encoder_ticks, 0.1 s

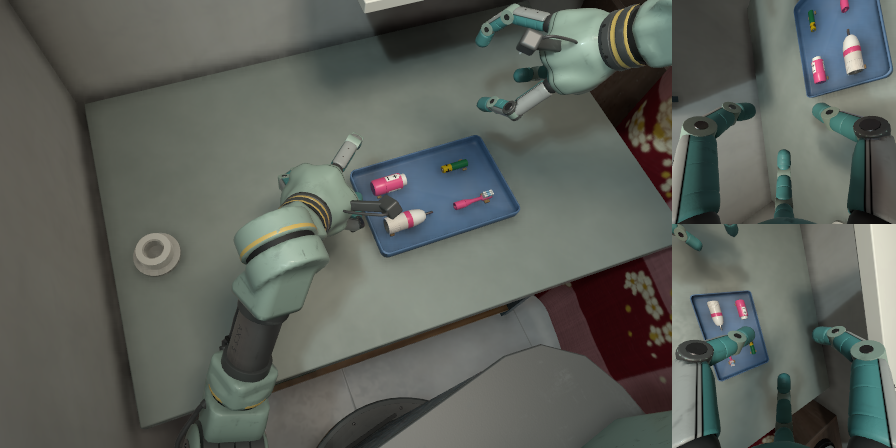R joints 60 68 -37 131 -139 102 -106, 484 -308 1118, 60 19 -77, 55 -80 23, 73, tips 0 -45 146, 38 22 146, -38 22 146. L joints 37 3 -36 115 65 -105 84, 520 -92 1007, 49 -63 -61, -83 -12 -54, 73, tips 0 45 147, 39 -22 146, -39 -22 146. Torso joints 409. Camera 228 127 1616, 34 -26 -91, -54 -84 4
2731,2823,1629,3533,468,3214,837,73,0,-45,146,38,22,146,-38,22,146,2472,2081,1639,3359,2788,850,3004,73,0,45,147,39,-22,146,-39,-22,146,409

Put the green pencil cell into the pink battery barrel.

2741,2814,1591,3526,444,3231,803,74,0,-46,146,39,22,146,-39,22,146,2502,2075,1608,3305,2812,906,2855,74,0,45,146,39,-22,146,-39,-22,146,409
